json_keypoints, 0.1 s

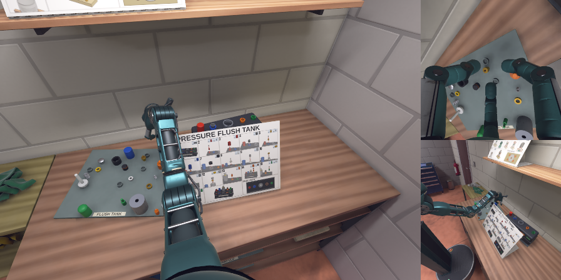R 711 228 189, 35 21 -91, -78 -48 -41, 36, tips 0 -26 153, 23 13 153, -23 13 152. Base. Camera 112 0 726, 71 0 -70, 0 -100 0
{"arm": {"points": [669.0, 202.9, 298.4, 732.7, 241.5, 200.2, 689.1, 214.5, 177.4], "thumb": [0.0, -26.3, 152.6], "index": [23.0, 13.3, 152.9], "middle": [-22.8, 13.2, 152.5]}, "base": [0.0, 0.0, 0.000]}

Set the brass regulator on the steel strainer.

{"arm": {"points": [655.1, 242.9, 267.7, 717.6, 283.8, 169.6, 674.7, 255.8, 146.7], "thumb": [0.0, -26.5, 153.0], "index": [23.4, 13.4, 153.1], "middle": [-23.4, 13.6, 153.2]}, "base": [-0.1, 0.0, 0.000]}
